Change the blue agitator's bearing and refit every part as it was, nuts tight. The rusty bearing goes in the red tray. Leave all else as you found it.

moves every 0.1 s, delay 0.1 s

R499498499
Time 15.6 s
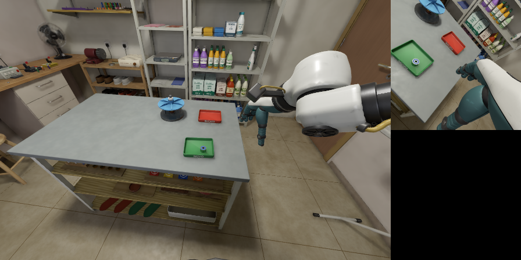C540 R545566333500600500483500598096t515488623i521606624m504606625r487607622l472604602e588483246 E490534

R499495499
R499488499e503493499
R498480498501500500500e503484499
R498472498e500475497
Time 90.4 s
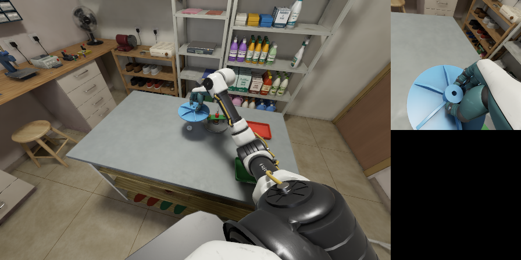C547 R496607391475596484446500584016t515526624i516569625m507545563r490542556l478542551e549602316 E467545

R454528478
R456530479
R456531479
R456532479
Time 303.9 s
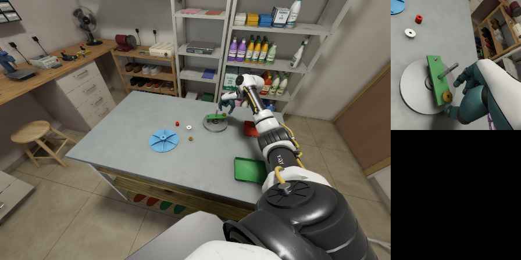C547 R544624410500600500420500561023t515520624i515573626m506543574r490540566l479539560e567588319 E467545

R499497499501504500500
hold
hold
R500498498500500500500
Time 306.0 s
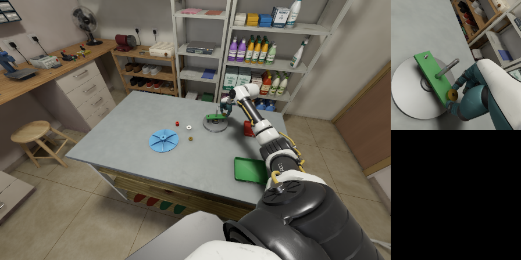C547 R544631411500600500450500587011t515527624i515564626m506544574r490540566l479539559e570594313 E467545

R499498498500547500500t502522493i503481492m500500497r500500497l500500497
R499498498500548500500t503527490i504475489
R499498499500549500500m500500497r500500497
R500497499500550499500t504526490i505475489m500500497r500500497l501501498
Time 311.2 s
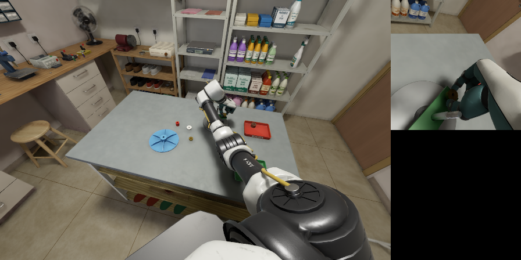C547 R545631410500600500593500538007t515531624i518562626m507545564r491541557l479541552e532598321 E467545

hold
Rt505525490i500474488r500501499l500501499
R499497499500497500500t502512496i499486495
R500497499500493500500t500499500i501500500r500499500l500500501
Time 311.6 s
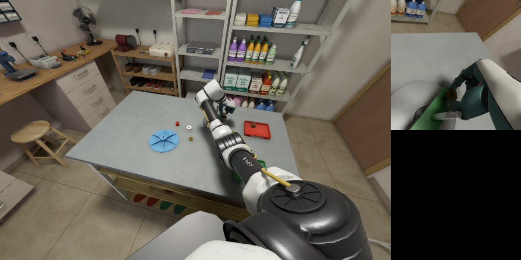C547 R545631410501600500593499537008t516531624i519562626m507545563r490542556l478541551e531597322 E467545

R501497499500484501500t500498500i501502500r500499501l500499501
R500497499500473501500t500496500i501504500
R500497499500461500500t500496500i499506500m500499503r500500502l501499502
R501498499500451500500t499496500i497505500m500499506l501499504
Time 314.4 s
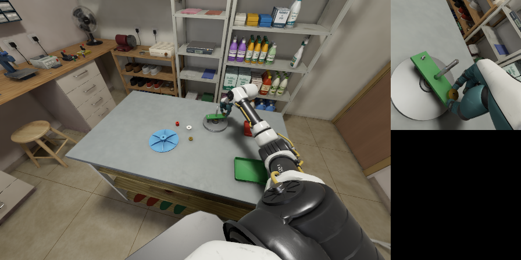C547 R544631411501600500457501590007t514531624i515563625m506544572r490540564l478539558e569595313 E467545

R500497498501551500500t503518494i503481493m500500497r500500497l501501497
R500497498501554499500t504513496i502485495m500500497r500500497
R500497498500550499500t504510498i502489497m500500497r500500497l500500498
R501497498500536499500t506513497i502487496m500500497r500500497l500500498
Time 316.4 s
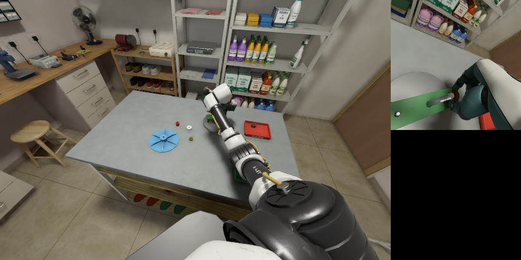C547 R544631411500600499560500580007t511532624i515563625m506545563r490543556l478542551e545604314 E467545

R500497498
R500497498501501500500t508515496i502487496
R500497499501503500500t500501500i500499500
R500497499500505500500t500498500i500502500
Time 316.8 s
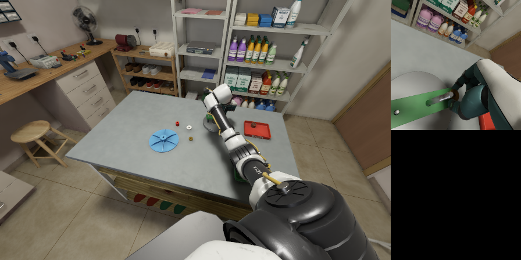C547 R544631411500600500560500580008t511531624i515563625m506545563r490543556l478542551e545605314 E467545

R499497499500505500500t500497500i500504500
R500496498t502490500i500509500m500500502r500499502l500499501
R500495498500499500500t504489500i500511500m500499505r500497503l500498504
R500490499500498500500t504492500i500506500m500500506r500498506l501497504
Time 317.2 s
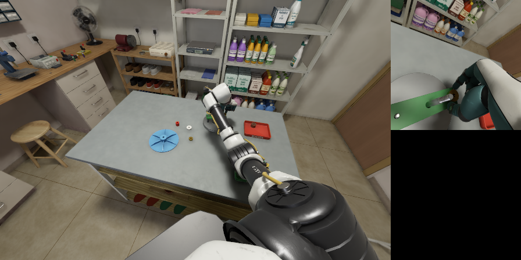C547 R544630411500600500564500577018t511524624i515570625m506545564r490542557l478542551e543604315 E467545

R499482499t503498500m500500506r500499504l501499505
R498470498m500500506
R494457495m500499505r500500502l500500503
R486454489500497500500r500500502
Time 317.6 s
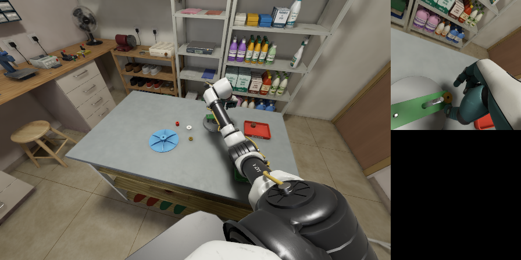C547 R543622411500600500562500578024t515520624i515574625m506544572r490541562l478540557e544603316 E467545

R474460481500491500500r500500502l500500502
R463474473500486500500m500500501r500500502
R456487468500483500500r500500502l501500501
R454501467499482500500r500500502
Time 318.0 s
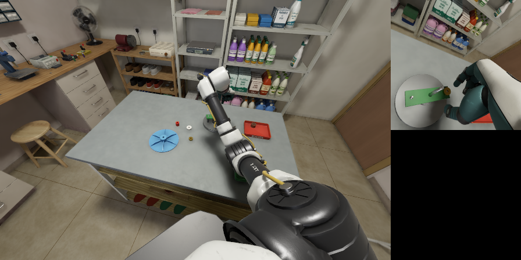C547 R532608403500600501551499586024t515520624i515574625m506544574r490540564l478540559e541602317 E467545

R455512468499481500500
R458522471499481500500
R461530473500481500500
R464536474500481500500
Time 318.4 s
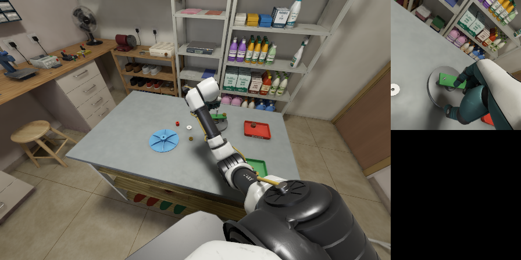C547 R515615391500600500527500596024t515520624i515574625m506544574r490540566l479539559e534611309 E467545

R467538476500482500500
R468539477500482501500
R470538478500482501500
R474533480500484501500
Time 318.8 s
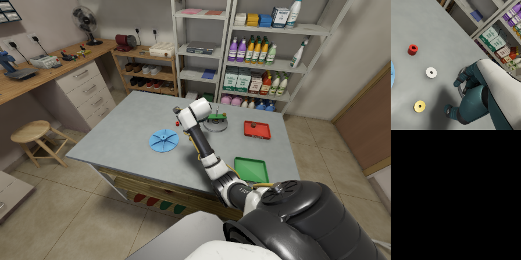C547 R501631382500600500502500600024t515520624i515574625m506544574r490540566l479539559e530621295 E467545

R480525485500488500500
R487515490500493500500
R494506495500497500500
R498500498500499500500
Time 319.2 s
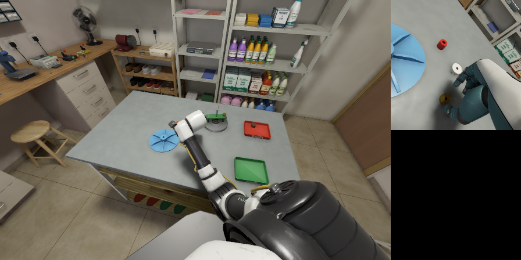C547 R494640377500600500487500599024t515520624i515574625m506544574r490540566l479539559e527625286 E467545

hold
R500498499
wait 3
R500499500
hold
hold
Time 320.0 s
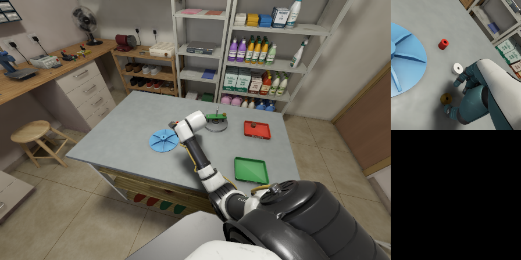C547 R494641377500600500486500599024t515520624i515574625m506544574r490540566l479539559e527625286 E467545

hold
R500505498t500502500i500498500
R500512497t501511498i501490498m500500498r500500499l500500499
R500515496t500504500i500497500m499500500r500499500l500499500
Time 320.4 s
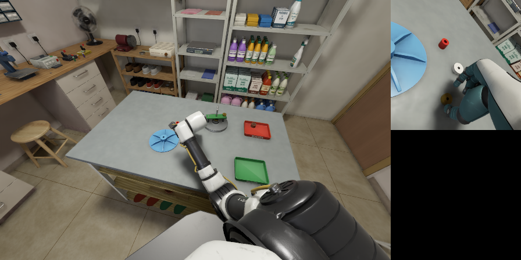C547 R494643377500600500486500599022t515521624i516573625m506544574r490540566l479539559e527625286 E467545

R500512497t501513498i501488498m500500498r500500498l500500499
R500507498t500501500i500499500m500500501r500500501l500500501
Rt500504499i500496499m500500499r500501499l500500499
Rt499493501i498506501m500500502r500500501l500500501
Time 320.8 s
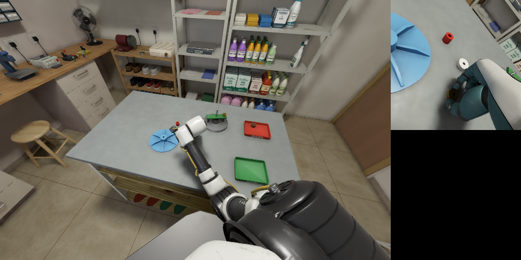C547 R494647376500600500486500599010t515529623i516565624m506544573r490540565l478539559e528626284 E467545

Rt499493502m500500501
Rt499493502i498507502
Rt500495501i499505501
Rt500506500i500496500
Ri500494500
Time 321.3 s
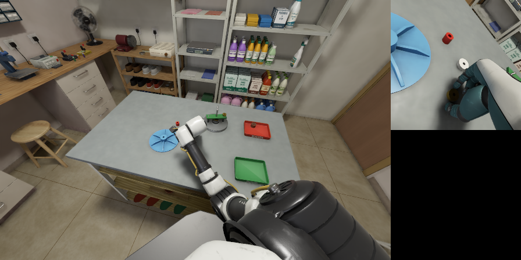C547 R494647376500600500486500599019t514523625i515570626m506544574r490540566l478539560e528626284 E467545

hold
Rt501507500i501494500
Rt500505500i501493500
Rt500501500i501492500
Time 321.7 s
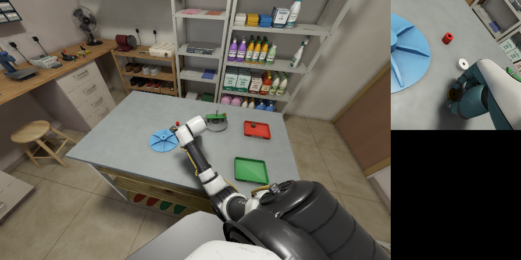C547 R494647376500600500486500599010t515530625i515566626m506544574r490540566l478539560e528626284 E467545

Rt500504498i501493498
Rt501510497i502489496m500500497r500500498l501500498
Rt502515495i502487495r500500497
Rm500500497l501501497
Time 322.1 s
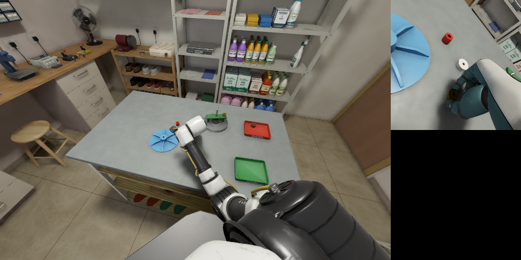C547 R495647376500600500486500599008t515530625i515563626m506544574r490540565l478539559e528626283 E467545

Rt502515496i502487496m500500497r500500497
Rt501514496m500500497r500500497l501500498
Rm500500497l500500498
Rm500500497r500500497l500500498
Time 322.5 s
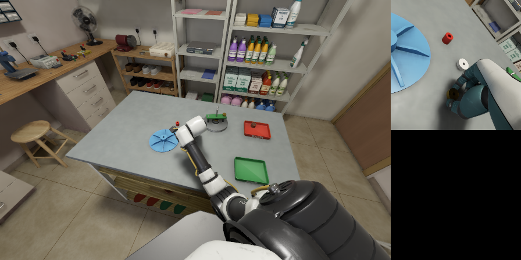C547 R494647376500600500486500599007t515531624i515563626m506544569r490540562l479540556e528626283 E467545

R500495499
R500487500t502513496m500500497r500501497l500501498
R503479505500496500500
R509478511500490500500m500500497r500501498l500501498
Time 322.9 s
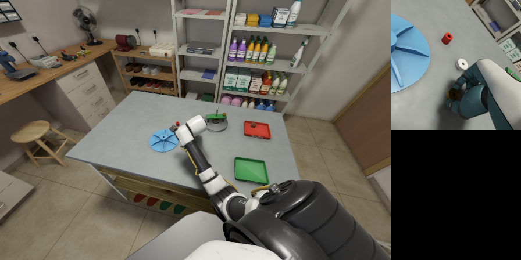C547 R495645376500600500486500599007t514531624i516563626m507544566r490540559l479540554e528626284 E467545

R514480517500485500500
R517483520500483500500
R517485521500482501500m500501499r499501499l500501499
R517485521500482501500
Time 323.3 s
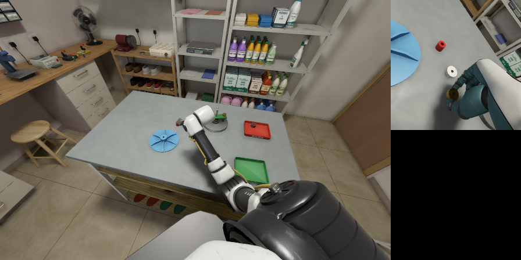C547 R499638383501600500469500595007t515531624i516563626m507544563r490541557l478541552e538622293 E467545

R517485521500482500500
R517485521501482500500t503514496r500501499
R517484522501482500500
R517485521500482501500
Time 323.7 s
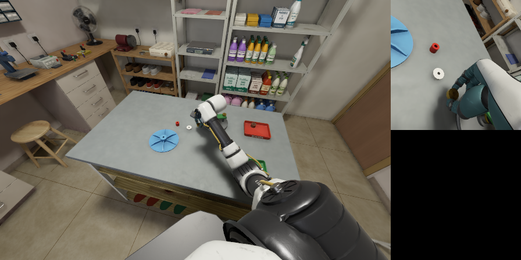C547 R506633392501600500446501584008t515531624i516563626m507545563r490542556l478542551e550613304 E467545

R517485521500482501500
R517485521500482500500
R517485521501482500500
R516486519500483500500
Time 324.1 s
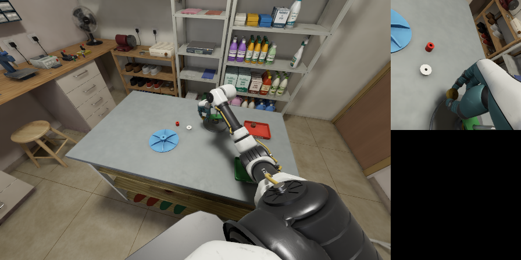C547 R513628401500600500426500568008t516531624i516563626m507545563r490543556l478542551e554603313 E467545

R514488516500486500500
R509490511500489500500
R506493506501493500500
hold
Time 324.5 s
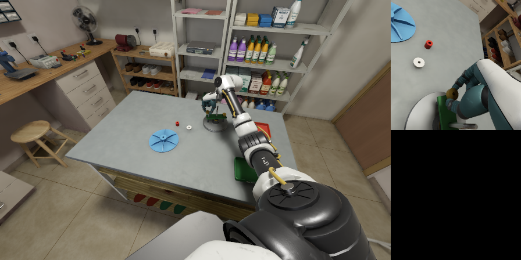C547 R519624408500600499414500551008t516531624i516563626m507545563r490543556l478542551e552594321 E467545

hold
hold
R501505500
R502511501
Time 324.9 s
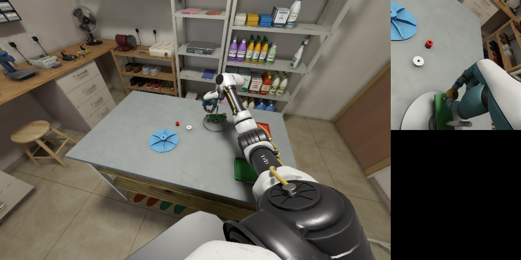C547 R520623409500600500413500549008t516531624i516563626m507545563r490543556l478542551e551593322 E467545

R502512500
R501508499
R500506498
R499505498
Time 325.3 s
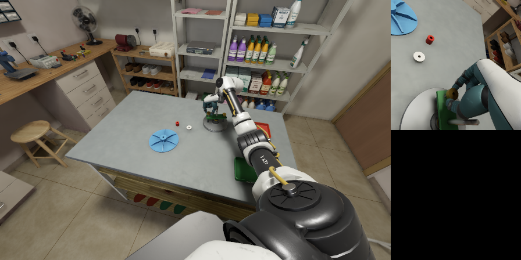C547 R520628409500600500413500549008t516531624i516563626m507545563r490543556l478542551e551593322 E467545

hold
hold
hold
R499496497
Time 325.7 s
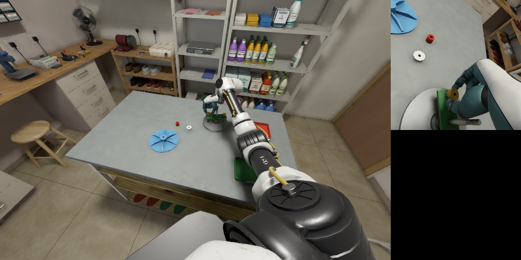C547 R520629410500600501413500549008t515531624i516563626m507545563r490543556l478542551e551594322 E467545

R499489497
R500485498
R500483499
R500488498
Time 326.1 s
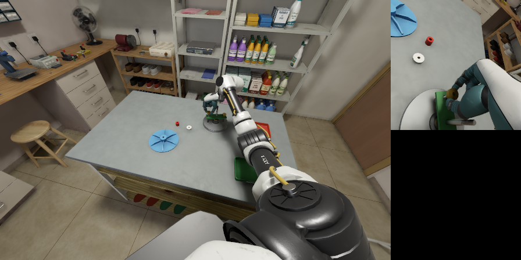C547 R520626409500600500413500549008t516531624i516563626m507545563r490543556l478542551e551593322 E467545

hold
hold
hold
R499504498502500499500
R499509498503500498500
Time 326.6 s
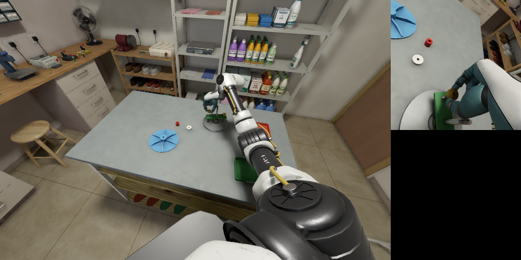C547 R520624409500600500413500549008t516531624i516563626m507545563r490543556l478542551e551592322 E467545

R499511498
R499508498
R499506498
R500505498501500500500
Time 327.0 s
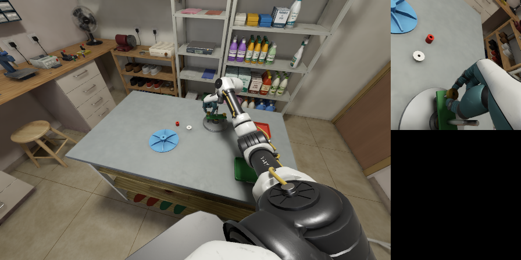C547 R520628409502600503413500549008t516531624i516563626m507545563r490543556l478542551e551595321 E467545

R500503499t501513496r500501500
hold
R499498499
hold
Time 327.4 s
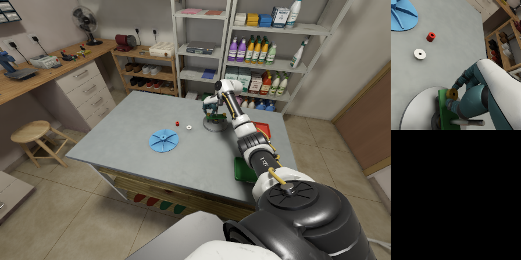C547 R520630410502600503413500549008t516531624i516563626m507545563r490543556l478542551e551595321 E467545

hold
R499501499t501518495i502484495
R499503498500501500500t501519494i502483494
R499502498498504501500
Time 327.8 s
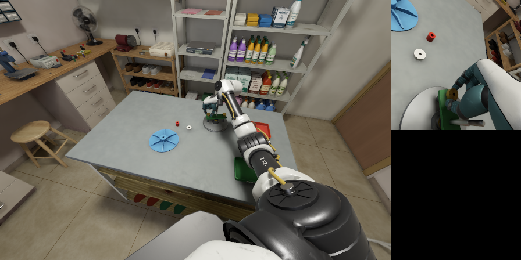C547 R520630410502600503413500549008t516531624i516563625m507545563r490543556l478542551e551595321 E467545

R499500498497509501500t501519494
R499500498498520501500
R498500498501531498500
R497500497505537494500
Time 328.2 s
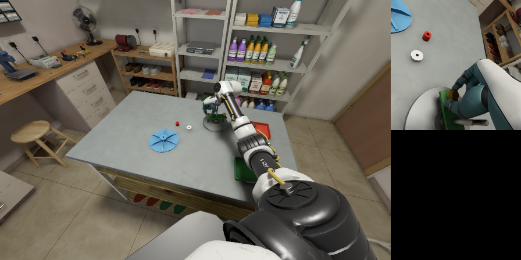C547 R520631409501600500420500560008t515530624i515562625m507545563r490543556l478542551e552597319 E467545

R497500497507539490500
R496500498507539488500
R496500499505539486500
R496500500504540485500
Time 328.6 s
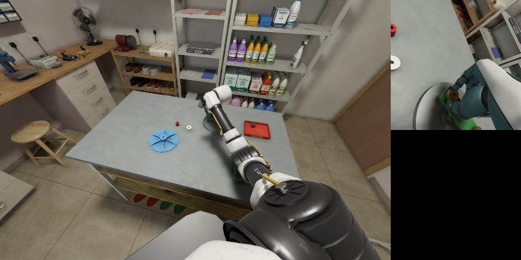C547 R520631409513599505461501592008t514531624i515562625m507545563r490543556l478542551e544607312 E467545

R497499500502542487500
R498499501500547491500
R499498501500552497500
R501498501502554502500t505519494i503485495
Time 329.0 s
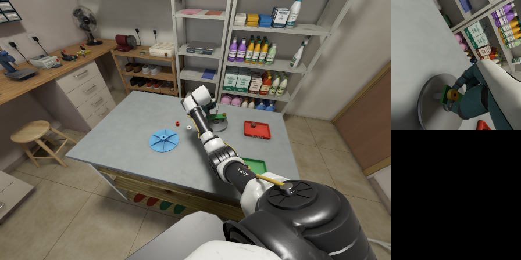C547 R520631409529595494518501598008t514531624i515562625m507545563r490543556l478542551e524605314 E467545

R502497499506554506500
R502497497512553510500
R502497496517548511500
R502497497513531507500
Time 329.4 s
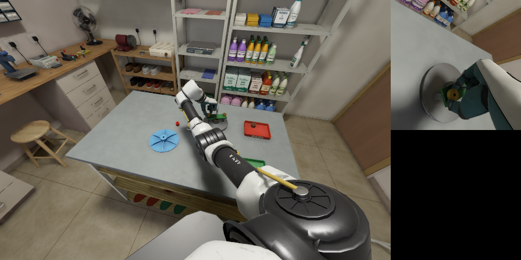C547 R520631409512598485579500561007t514531624i516563625m507545563r490543556l478542551e513591322 E467545

R500497498505513503500
hold
hold
R500497500499496499500t504513496i501488496
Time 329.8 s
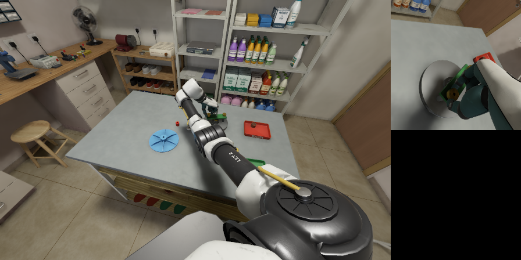C547 R520631409503600493593500537007t514532624i516563625m507545563r490543556l478542551e512589324 E467545

R501497500496490498500t501504499i500496499
R500497501492480495500t500499500i500501500
R499498501488469492500t500497500i501503500
R498498500488459490500t500495500i501506500m500500501
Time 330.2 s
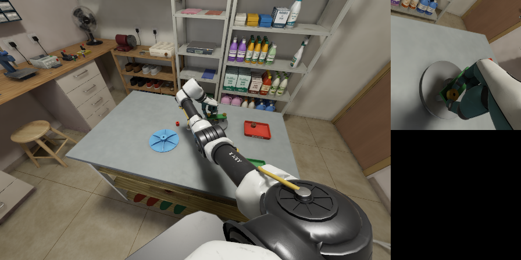C547 R521631409507599488587500549010t514529625i516564625m507545563r490543556l478542551e513589323 E467545

R497498498491452491500i499505500m500499505r500499502l500500503
R498498497496451494500t500496500i499502500m500498507r500498506l501498505
R499498496499451498500t500499500m500498508r500498504l501497506
R501498496500452504500m500500506r500498506l500499503
